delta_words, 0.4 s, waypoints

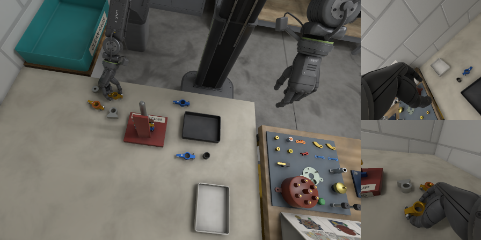R -211 734 420, 33 87 -37, -74 0 -67, 25, tips 13 13 104, 13 65 105, 5 36 62, -8 34 55, -18 33 48. L 297 388 247, 0 100 0, 11 0 99, 26, tips 12 -13 105, 13 -65 105, 5 -37 62, -9 -34 56, -18 -33 50. Base. Camera 748, 10 91 39, 99 -11 0

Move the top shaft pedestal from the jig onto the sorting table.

R right 63 up 91 near 44 cw 11 open 1t500499500i500501500m500500500r500500501l501500502 L right 0 tipaway 0t500500500i500500500m500500499r500500499l500500500 B500500500
